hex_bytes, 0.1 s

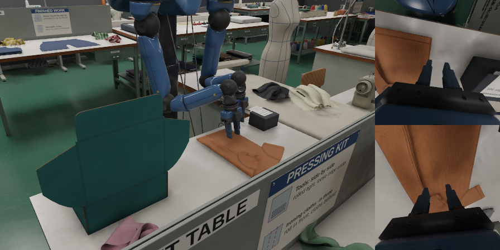R 234 647 1170, 18 98 -9, 78 -9 62, 41. L 290 664 1344, 10 99 -13, 80 0 60, 29. Base. Camera 724, 1 46 89, 100 -3 0

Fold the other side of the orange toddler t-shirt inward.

73A8798268247F781299C8327D68167FF823805B1C800800800
